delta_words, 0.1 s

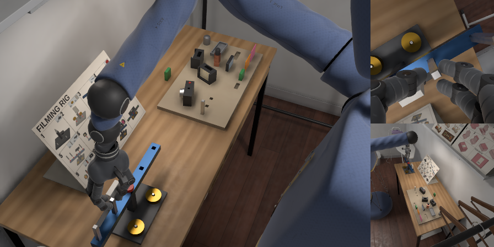R -202 971 616, -5 99 -10, -82 -10 -56, 14, tips 0 -19 177, 15 18 178, -15 17 178. Base. Camera 1156, 0 73 68, 100 0 0

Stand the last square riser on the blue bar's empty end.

R up 7 open 1t500499500i500500500m500500500 B500500500
